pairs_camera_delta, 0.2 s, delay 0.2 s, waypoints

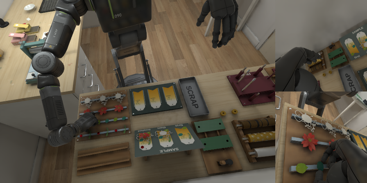R -252 177 786, 11 46 88, 41 -83 38, 12, tips 17 28 106, 18 67 107, 6 43 74, -10 40 66, -21 39 60. L 238 -200 493, 9 50 86, -28 -82 50, 96, tips 15 12 123, 21 -106 124, 4 -106 125, -13 -107 122, -28 -104 102. Base. Camera 747, -9 -50 -86

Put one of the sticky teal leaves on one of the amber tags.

R: position x=+0 y=+0 z=+0 rotation rx=-0.1 ry=-0.3 rz=-0.3 grip=-5 thumb thumb_x=+0 thumb_y=+4 thumb_z=+0 index index_x=+0 index_y=-4 index_z=+0 middle middle_x=+0 middle_y=+0 middle_z=-1 ring ring_x=+0 ring_y=+0 ring_z=-2 little little_x=+1 little_y=+0 little_z=-1 | L: position x=+0 y=+0 z=+0 rotation rx=+0.1 ry=+0.1 rz=-0.1 | base forward=+0 left=+0 turn_left=+0.0
